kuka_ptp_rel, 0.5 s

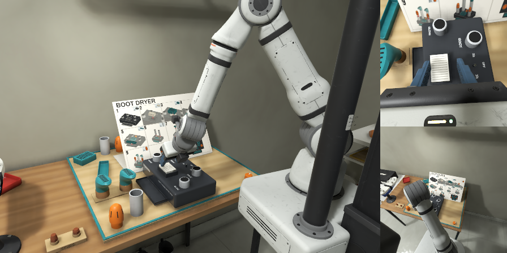R joints -60 29 133 77 -30 150, 386 346 117, 61 8 -78, 14 -99 0, 52. Torso joints 528. Base. Camera -429 639 574, 85 -38 -35, -40 -92 3

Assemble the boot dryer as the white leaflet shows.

PTP_REL {A1 11.30, A2 -10.41, A3 5.16, A4 12.57, A5 1.60, A6 -12.55}
